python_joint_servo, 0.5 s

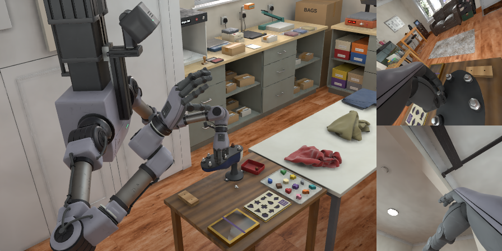R joints 14 71 139 -41 -36 125, 429 -272 830, 91 39 9, 0 -23 97, 96, tips 15 -12 123, 26 105 124, 5 106 125, -16 106 122, -40 102 103. L joints 10 37 94 75 -100 -82, 417 379 191, 1 0 -100, 3 100 0, 9, tips 15 -34 124, 21 -59 125, 5 -58 125, -12 -42 56, -28 -39 51. Torso joints 579. Base. Camera 514 -1243 1232, -13 88 -46, 99 11 -7
right.servo_j([0.248, 1.240, 2.420, -0.708, -0.622, 2.176])
right.gripper.move(0.096)
right.move_thumb(0.015, -0.012, 0.123)
right.move_index(0.026, 0.105, 0.124)
right.move_middle(0.005, 0.106, 0.125)
right.move_ring(-0.016, 0.106, 0.122)
right.move_little(-0.040, 0.102, 0.103)
left.servo_j([0.168, 0.648, 1.648, 1.317, -1.739, -1.425])
left.gripper.move(0.009)
left.move_thumb(0.015, -0.034, 0.124)
left.move_index(0.021, -0.059, 0.125)
left.move_middle(0.005, -0.058, 0.125)
left.move_ring(-0.012, -0.042, 0.056)
left.move_little(-0.028, -0.039, 0.051)
torso.move(0.579)
base.move(0.000, 0.000, 0.000)

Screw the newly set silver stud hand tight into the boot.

right.servo_j([0.250, 1.233, 2.420, -0.702, -0.617, 2.165])
left.servo_j([0.256, 0.575, 1.570, 1.248, -1.928, -1.618])
left.gripper.move(0.000)
left.move_thumb(0.017, -0.055, 0.116)
left.move_index(0.021, -0.048, 0.121)
left.move_middle(0.005, -0.048, 0.120)
left.move_ring(-0.012, -0.043, 0.056)
left.move_little(-0.027, -0.038, 0.052)
